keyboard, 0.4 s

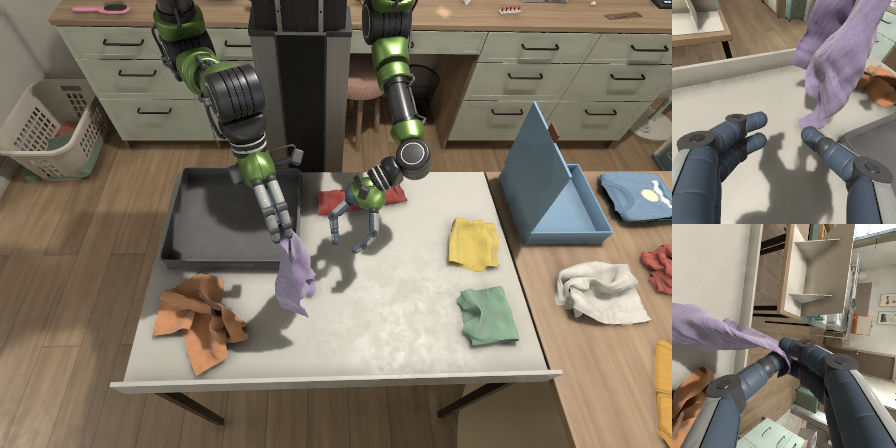R -79 563 356, 36 53 -77, 23 -85 -48, 0, tips 0 -4 146, 12 4 147, -12 4 147. L 49 736 439, -35 55 -76, -91 0 42, 33, tips 0 25 145, 12 -24 146, -12 -24 146. Base. Camera 868, 3 83 55, 100 -3 0

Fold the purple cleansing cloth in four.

R> a5 s5 q11 L> d5 f5 s12 k1 e6 j1
